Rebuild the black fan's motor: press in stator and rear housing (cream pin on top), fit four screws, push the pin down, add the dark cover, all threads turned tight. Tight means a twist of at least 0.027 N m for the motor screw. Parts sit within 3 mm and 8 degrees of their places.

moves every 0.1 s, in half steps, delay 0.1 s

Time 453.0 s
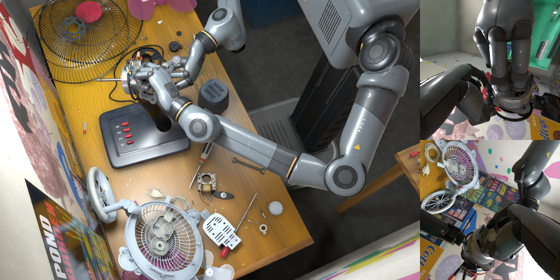C568 R479744391405528488512501401029t516524623i526570625m506570626r486543557e529753505 L465737382419550531518572433000t517465606i525440609m506457574r487459566e589731319

L500506496563502482500
L502506497540502489500t501506503
Lt502507503i500501500
L499502502503500499500
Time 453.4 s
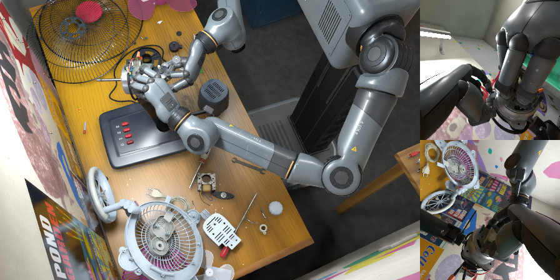C568 R479744391405528489512501401029t516524623i526570625m506570626r486543557e529753505 L466738381424544548527588461004t518468607i525439609m506456575r487459566e591738322

hold
L502500504499498502500t500501501
L507502504495492511500t499501501
L512504500491486518500t499498500
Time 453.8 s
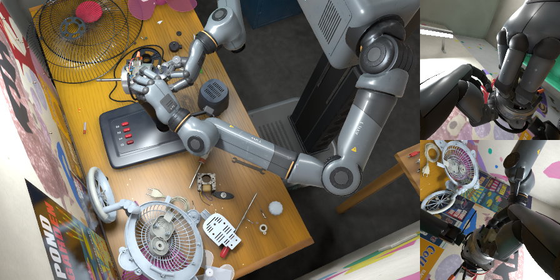C568 R479744391405528489512501401029t516524623i526570625m506570626r486543557e529753505 L466738381423543547526588461007t518471609i525440609m506456575r487459566e592741324

L514510492494488513500t499497499
L510514487t500497499
L502512492t500498499
L497508498
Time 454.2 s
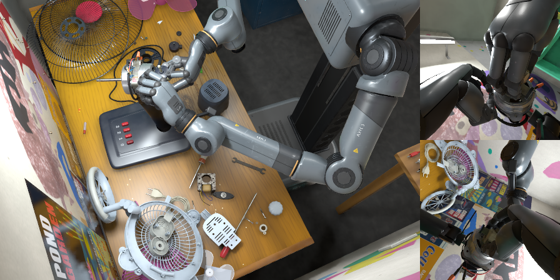C568 R479744391405528488512501401029t516524623i526570625m506570626r486543557e529753505 L467740379417539540522589460004t517469608i525440609m506456575r487459566e596746326

L495504501
L495504501
L492504502i500499501
L490504501
